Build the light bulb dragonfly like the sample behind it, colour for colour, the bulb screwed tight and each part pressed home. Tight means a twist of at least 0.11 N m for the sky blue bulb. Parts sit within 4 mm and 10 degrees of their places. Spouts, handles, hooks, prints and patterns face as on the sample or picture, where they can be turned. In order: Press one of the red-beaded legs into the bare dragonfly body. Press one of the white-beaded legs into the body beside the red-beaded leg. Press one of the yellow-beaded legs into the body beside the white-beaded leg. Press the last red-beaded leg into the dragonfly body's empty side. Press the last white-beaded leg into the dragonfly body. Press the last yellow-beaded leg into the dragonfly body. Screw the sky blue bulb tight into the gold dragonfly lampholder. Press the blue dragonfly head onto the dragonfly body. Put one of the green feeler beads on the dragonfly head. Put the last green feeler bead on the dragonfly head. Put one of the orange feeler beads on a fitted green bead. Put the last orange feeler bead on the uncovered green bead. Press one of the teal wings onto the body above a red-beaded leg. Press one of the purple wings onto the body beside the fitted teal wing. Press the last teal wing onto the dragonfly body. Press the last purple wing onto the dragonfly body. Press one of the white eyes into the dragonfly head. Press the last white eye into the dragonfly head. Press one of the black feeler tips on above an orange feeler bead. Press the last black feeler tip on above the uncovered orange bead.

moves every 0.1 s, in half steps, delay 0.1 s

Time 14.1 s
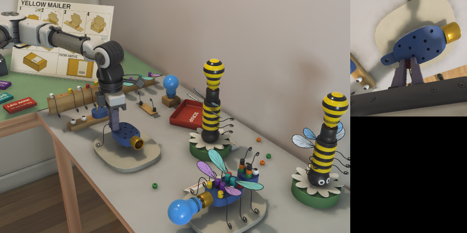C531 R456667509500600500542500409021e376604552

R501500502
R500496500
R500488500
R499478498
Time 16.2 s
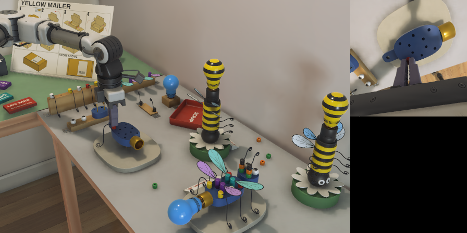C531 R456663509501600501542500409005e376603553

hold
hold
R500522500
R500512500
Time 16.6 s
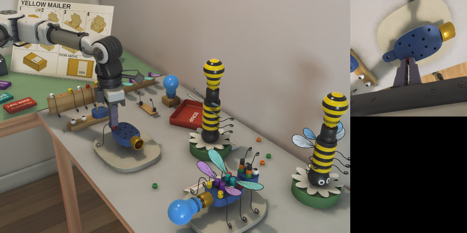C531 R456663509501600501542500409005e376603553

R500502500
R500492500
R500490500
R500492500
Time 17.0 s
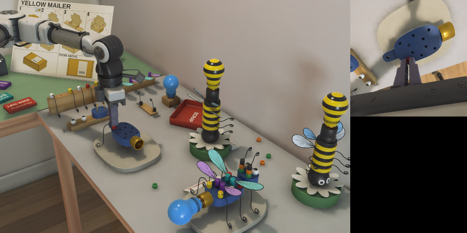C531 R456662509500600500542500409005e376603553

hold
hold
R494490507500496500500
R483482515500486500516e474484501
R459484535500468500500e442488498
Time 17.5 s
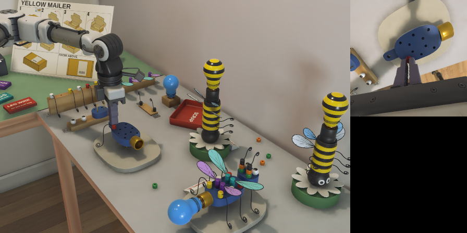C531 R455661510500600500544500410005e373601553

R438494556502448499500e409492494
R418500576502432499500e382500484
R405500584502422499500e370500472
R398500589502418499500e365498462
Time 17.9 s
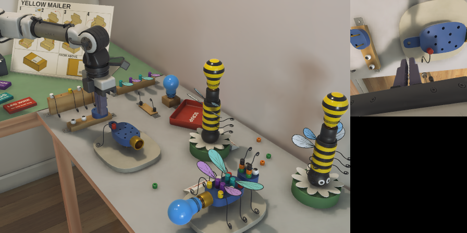C531 R441659523501600501576500435005e350601550

R398500589502418499500
R398500589503418501500
R398500589503418501500
R398502589503418501500e412496444
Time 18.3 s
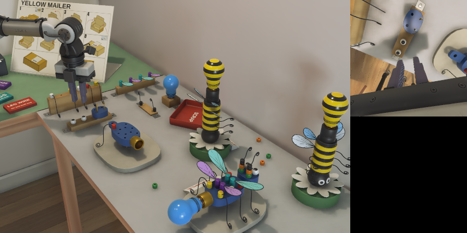C531 R420659542500600503599500490021e326601539

R402502588503418501500e430490449
R409500580502426504500
R423500567501438502500
R449500546501458502500
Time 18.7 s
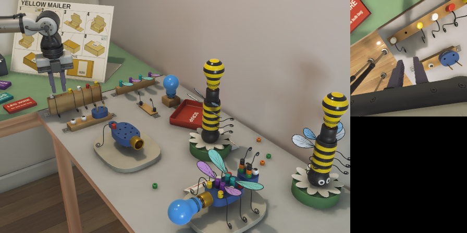C531 R400659559498600504590500544021e313600530

R473502523501478502500
R491500509
hold
hold
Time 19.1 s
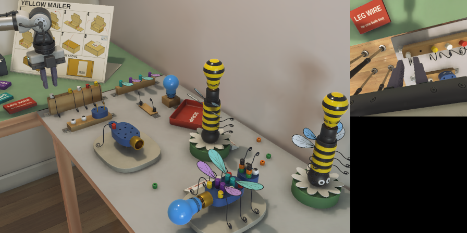C531 R395659564497600504582501557021e312600528

hold
R498524501502500499500
R497544504
R499546503
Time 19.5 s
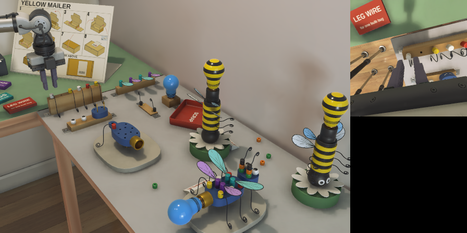C531 R394664565497600504582500557021e311603528

R499534503
R498522501
R500516500
R500508500
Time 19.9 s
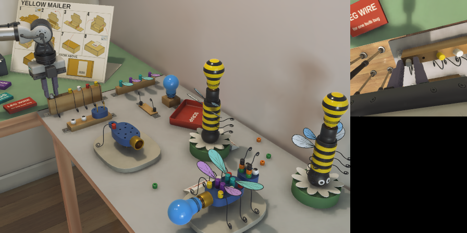C531 R394669565497600504582500557021e311606528

hold
hold
R500500500500500500479
hold
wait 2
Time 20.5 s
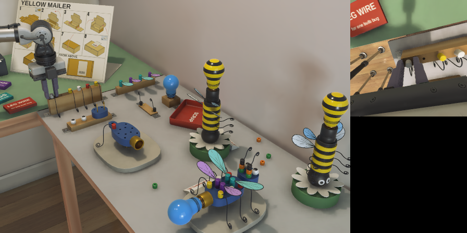C531 R394670565497600504582500557016e311606528

hold
hold
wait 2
R500490500
R504476498
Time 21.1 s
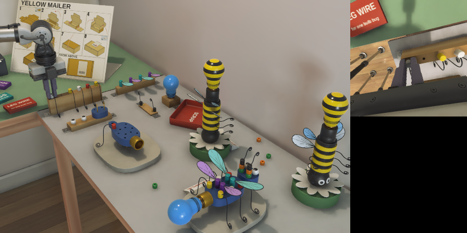C531 R394669565497600504582500557011e311606528

R511452490500506500500e503470505
R523432478500514500500
R544430457500528500500
R566444438497542499500
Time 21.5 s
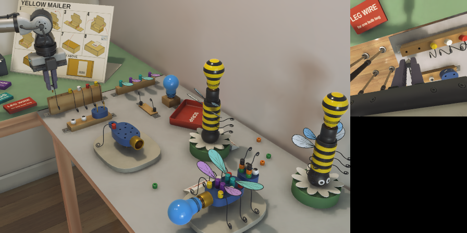C531 R399657560498600505587500548011e313600530

R582468424497554499500e550484541
R590486418497558499500
R593498415497560499500
R593502415497562499500
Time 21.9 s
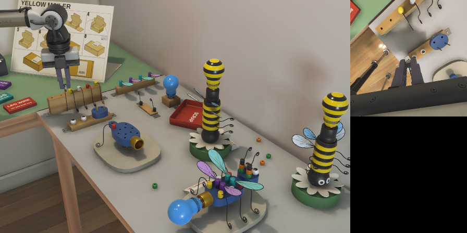C531 R417652543499600504600500510011e326598539

R591500416497562499500
R591500416497562499500
R591500416497560499500
R591500416498560501500
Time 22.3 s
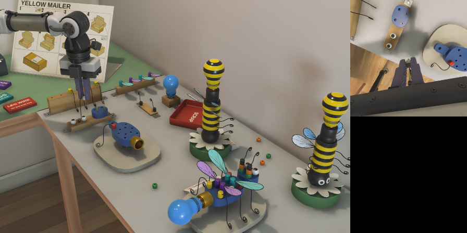C531 R436653525501600502594500465011e348599549

R591502416498560501500
R590508418497560499500e629486517
R579526428497554499500e613492507
R564540439498544501500
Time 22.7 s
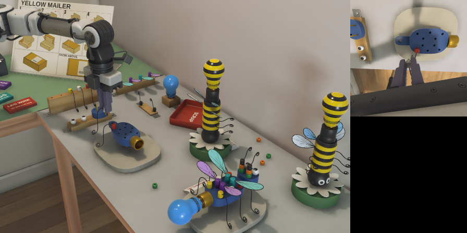C531 R454655508500600501571501429011e375598553

R541542461498528501500
R522530481499514498500
R506516495499504498500
hold
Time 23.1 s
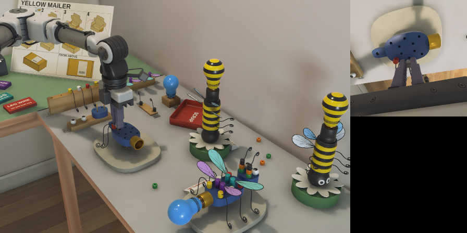C531 R460661502500600500560500420011e383602552

R500502500
R500500500
R500500500
R500502500
R500506500
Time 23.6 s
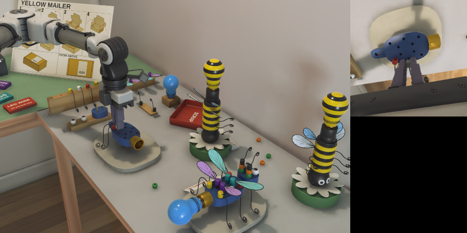C531 R460662502500600500561500421011e383602552

R500510500
R500512500
R500512500
R500512500
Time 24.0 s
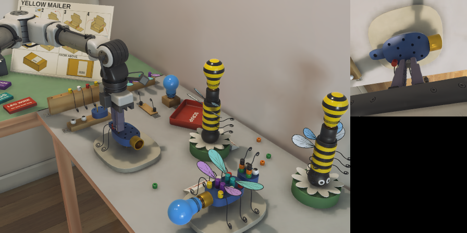C531 R460664502500600500561500421011e383604552

R500512500
R500512500
R500512500
R500512500
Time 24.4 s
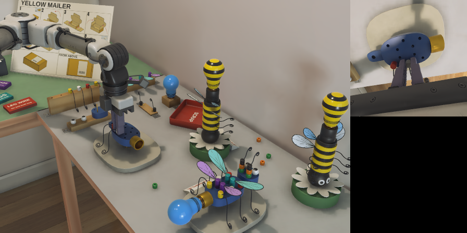C531 R460666502500600500561500421011e383605552

R503514501
R502518499
R502524499
R502528499
R503502501
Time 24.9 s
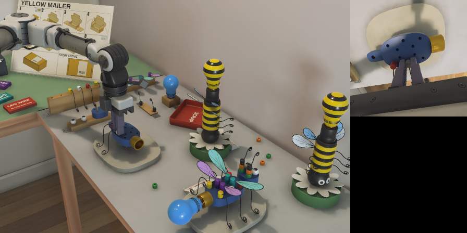C531 R460666502500600500561500421011e384605552

hold
hold
hold
hold
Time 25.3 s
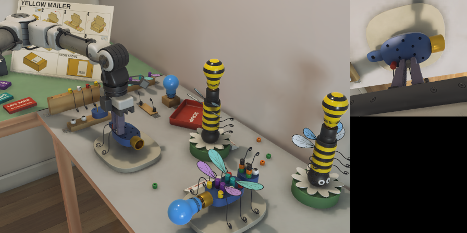C531 R460666502500600500561500421011e384605552

hold
R500500500
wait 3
R500500500500500500510
R500500500500500500507
hold
hold
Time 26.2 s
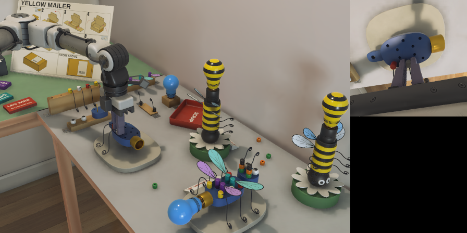C531 R460666502500600500561500421012e383605552

hold
R500492500
R500482500500500500504
R493466510500496500500
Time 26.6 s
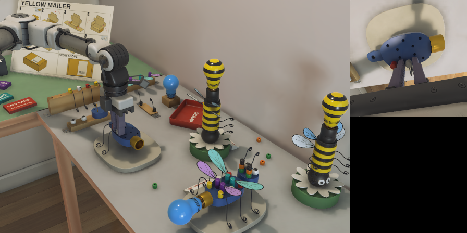C531 R460665502500600500561500421018e383604552

R485454520500488500500
R468462541500474500500
R453480564502460499500
R438494584502448499500e399490496
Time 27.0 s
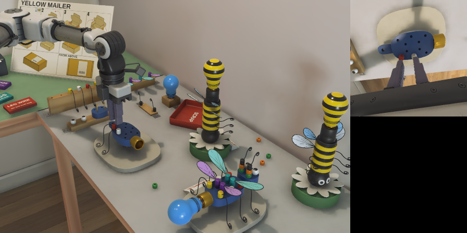C531 R456658509500600500571500429022e373602553

R431500594502442499500e389490490
R427500598502438499500
R428500600502438499500
R428502600503438501500
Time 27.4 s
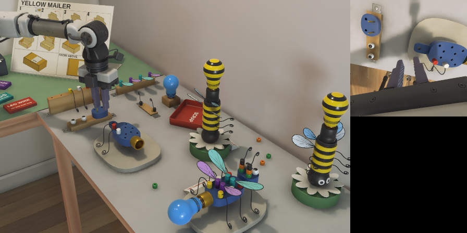C531 R441657528501600502594500465022e350601549

R427502598503438501500e416494471
R427500598503438501500e424492469
R425500599503438501500e433492470
R427500598501438502500
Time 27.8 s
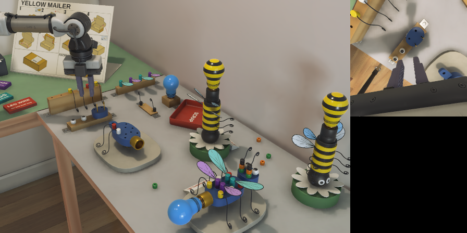C531 R426657550500600503600500510022e333600543

R427502598501438502500
R435508588503446501500
R445522572503454501500
R463528548503470501500e487508491
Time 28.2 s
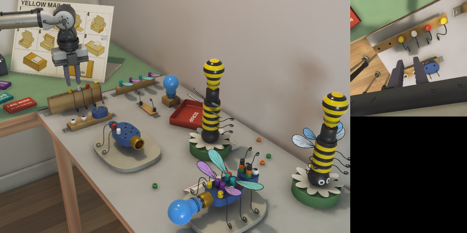C531 R412659569498600504587500549022e325602539

R481528526501484502500e496504497
R493518510501494502500
R499510503
hold
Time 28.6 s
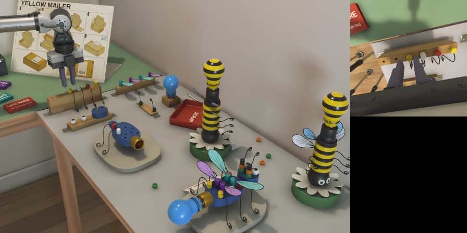C531 R408663574497600504581500559022e325603538

hold
R502506499
R503514501502504499500
R503522501
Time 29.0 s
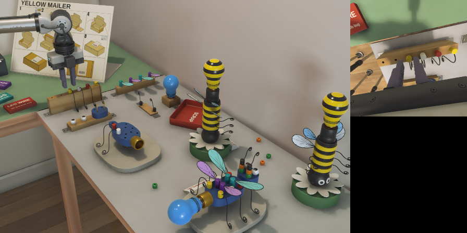C531 R408665574497600505582500558022e325604538

R500524500
R498522501
R498516501
R500508500
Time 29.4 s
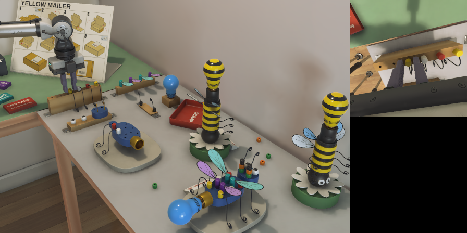C531 R408669574497600505582500557022e325606538

hold
hold
R500500500500500500478
hold
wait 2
